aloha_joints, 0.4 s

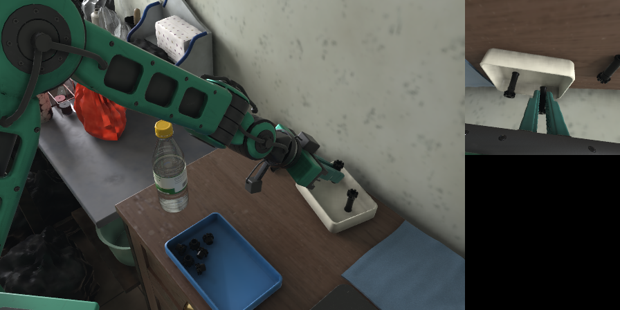R joints -66 34 -17 108 10 -6 22, 786 494 53, 64 38 -67, -51 86 0, 13. Camera 636 -154 720, -7 71 -70, 99 10 0
[-1.159, 0.602, -0.293, 1.877, 0.177, -0.102, 0.392, 0.10]

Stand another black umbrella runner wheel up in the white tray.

[-1.152, 0.637, -0.285, 1.883, 0.179, -0.142, 0.406, 0.00]
